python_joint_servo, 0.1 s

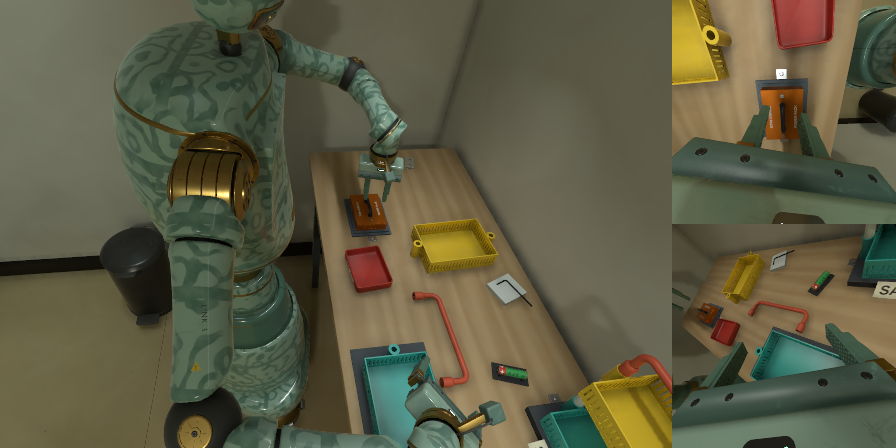R joints 4 63 0 87 -89 77 -73, 449 -417 176, 42 68 -61, 68 -68 -29, 110. L joints 66 36 -81 118 103 -112 -161, 366 121 141, 0 -2 -100, -99 13 0, 40. Torso joints 389. Base. Camera 204 -670 861, 5 68 -73, 100 -1 7
right.servo_j([0.062, 1.106, -0.004, 1.527, -1.547, 1.346, -1.282])
right.gripper.move(0.110)
left.servo_j([1.159, 0.634, -1.420, 2.067, 1.800, -1.963, -2.809])
left.gripper.move(0.040)
torso.move(0.389)
base.move(0.000, 0.000, 0.000)

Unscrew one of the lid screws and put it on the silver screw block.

left.servo_j([1.149, 0.631, -1.422, 2.059, 1.784, -1.960, -2.814])
